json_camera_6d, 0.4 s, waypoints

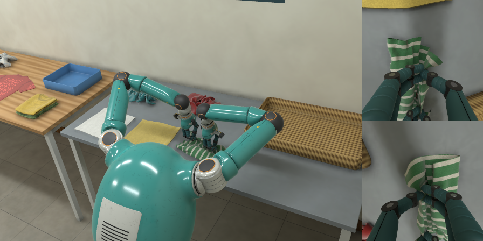R 157 122 1743, 24 69 68, -62 65 -45, 0, tips 0 -6 142, 12 5 144, -12 6 144. L 60 78 1813, 25 69 68, 61 -65 45, 0, tips 0 4 143, 12 -5 144, -12 -6 145. Base. Camera 1153, -10 -82 -56
{"right": {"position": [0.157, 0.122, 1.743], "rotation": [0.751, 0.312, -0.581, -0.616, 0.649, -0.447], "gripper": 0.000, "thumb": [0.000, -0.006, 0.142], "index": [0.012, 0.005, 0.144], "middle": [-0.012, 0.006, 0.144]}, "left": {"position": [0.060, 0.078, 1.813], "rotation": [-0.755, -0.303, 0.582, 0.609, -0.655, 0.448], "gripper": 0.000, "thumb": [0.000, 0.004, 0.143], "index": [0.012, -0.005, 0.144], "middle": [-0.012, -0.006, 0.145]}, "base": [0.000, 0.000, 0.000]}

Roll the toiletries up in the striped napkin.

{"right": {"position": [0.147, 0.130, 1.733], "rotation": [0.752, 0.311, -0.582, -0.597, 0.695, -0.400], "gripper": 0.000, "thumb": [0.000, 0.011, 0.132], "index": [0.012, -0.008, 0.138], "middle": [-0.012, -0.008, 0.138]}, "left": {"position": [0.049, 0.087, 1.802], "rotation": [-0.755, -0.307, 0.579, 0.592, -0.700, 0.400], "gripper": 0.000, "thumb": [0.000, -0.013, 0.132], "index": [0.012, 0.009, 0.137], "middle": [-0.012, 0.009, 0.137]}, "base": [0.000, 0.000, 0.000]}
